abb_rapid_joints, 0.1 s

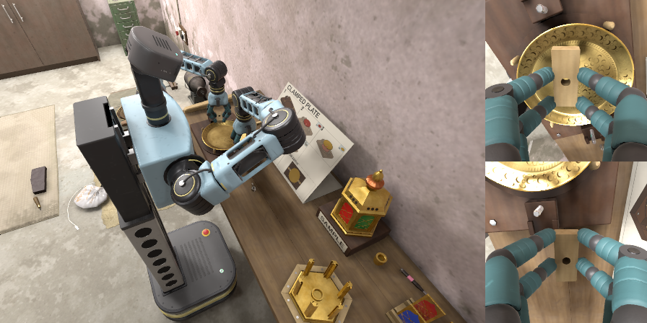R joints 115 4 -107 102 111 -71 94, 356 61 126, 2 -1 -100, 100 -7 2, 20, tips 19 -17 130, 19 19 131, -19 18 131, -19 -18 130. L joints 112 81 -107 139 -83 90 37, 324 259 130, -1 -1 -100, 93 -36 0, 20, tips 19 18 130, 19 -19 130, -19 -18 131, -19 18 130. Torso joints 638. Base. Camera 10 -657 896, 28 61 -74, 91 -42 0
T_ROB_R: MoveAbsJ [115.3,4.3,-107.5,102.2,111.4,-71.4,94.3], vmax, fine, tool0;
T_ROB_R: g_MoveTo 20.0;
T_ROB_R: Set_thumb [18.9,-17.4,130.3];
T_ROB_R: Set_index [18.6,18.7,130.7];
T_ROB_R: Set_middle [-18.6,18.2,130.8];
T_ROB_R: Set_ring [-18.6,-18.1,130.3];
T_ROB_L: MoveAbsJ [112.1,81.0,-106.8,139.4,-83.4,90.4,36.9], vmax, fine, tool0;
T_ROB_L: g_MoveTo 20.0;
T_ROB_L: Set_thumb [18.6,17.6,130.0];
T_ROB_L: Set_index [18.6,-18.6,130.3];
T_ROB_L: Set_middle [-18.6,-18.3,130.7];
T_ROB_L: Set_ring [-18.6,18.0,130.4];
Set_torso [638.0];
Set_base [0.0,0.0,0.0];

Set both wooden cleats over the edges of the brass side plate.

T_ROB_R: MoveAbsJ [116.1,1.2,-105.4,104.2,111.9,-71.2,95.8], vmax, fine, tool0;
T_ROB_R: g_MoveTo 5.0;
T_ROB_R: Set_thumb [18.9,-3.2,124.4];
T_ROB_R: Set_index [18.6,-5.1,120.1];
T_ROB_R: Set_middle [-18.6,-5.4,120.4];
T_ROB_R: Set_ring [-18.6,4.4,120.2];
T_ROB_L: MoveAbsJ [112.3,87.2,-107.5,137.7,-85.6,92.8,49.5], vmax, fine, tool0;
T_ROB_L: g_MoveTo 5.1;
T_ROB_L: Set_thumb [18.6,3.5,124.2];
T_ROB_L: Set_index [18.6,4.3,120.2];
T_ROB_L: Set_middle [-18.6,5.3,120.2];
T_ROB_L: Set_ring [-18.6,-4.6,120.2];
Set_base [0.0,0.1,0.0];
